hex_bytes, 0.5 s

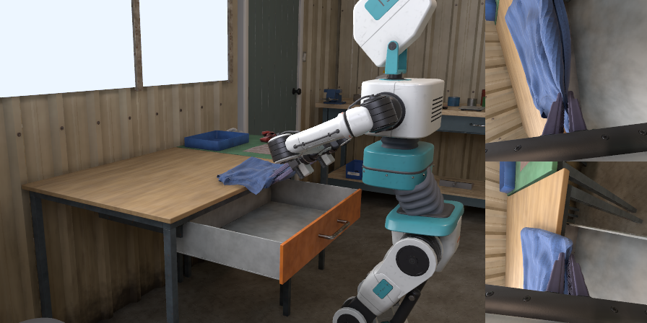R 236 485 2028, -66 63 41, 53 78 -33, 7. L 120 484 1841, -66 62 41, 53 78 -33, 8. Base. Camera 1303, 0 22 98, 100 0 0

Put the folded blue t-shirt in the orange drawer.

7608C370E7A87F9805F697648CF70A7B57F47F6F76800800800
